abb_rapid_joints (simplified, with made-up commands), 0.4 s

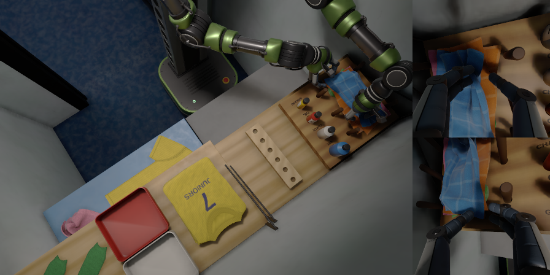R joints -34 20 85 39 -49 104, 617 197 393, 53 30 -79, 4 -94 -33, 26, tips 0 -22 145, 12 22 147, -12 21 146. L joints 2 53 41 30 -89 70, 795 205 391, 28 14 -95, -21 -95 -21, 26, tips 0 22 145, 12 -21 146, -12 -21 147. Torso joints 815. Base. Camera 700 -405 1376, -16 10 -98, 57 82 0
T_ROB_R: MoveAbsJ [-34.2,19.9,84.9,39.2,-48.6,104.3], v10, fine, tool0;
T_ROB_R: g_MoveTo 26.1;
T_ROB_R: Set_thumb [0.0,-21.9,145.3];
T_ROB_R: Set_index [11.5,21.6,146.8];
T_ROB_R: Set_middle [-11.5,21.2,146.2];
T_ROB_L: MoveAbsJ [1.7,52.6,40.7,30.4,-89.2,70.0], v10, fine, tool0;
T_ROB_L: g_MoveTo 25.8;
T_ROB_L: Set_thumb [0.0,21.9,145.1];
T_ROB_L: Set_index [11.5,-20.9,146.3];
T_ROB_L: Set_middle [-11.5,-21.2,147.0];
Set_torso [814.9];
Set_base [0.0,0.0,0.0];

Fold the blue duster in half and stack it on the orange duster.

T_ROB_R: MoveAbsJ [-34.2,19.5,87.7,38.3,-49.7,105.5], v30, fine, tool0;
T_ROB_R: Set_thumb [0.0,-21.8,145.3];
T_ROB_R: Set_index [11.5,22.1,146.3];
T_ROB_R: Set_middle [-11.5,21.9,146.3];
T_ROB_L: MoveAbsJ [2.0,51.8,44.2,32.6,-91.3,72.0], v40, fine, tool0;
T_ROB_L: Set_thumb [0.0,22.4,145.1];
T_ROB_L: Set_index [11.5,-21.1,146.2];
T_ROB_L: Set_middle [-11.5,-21.0,147.0];
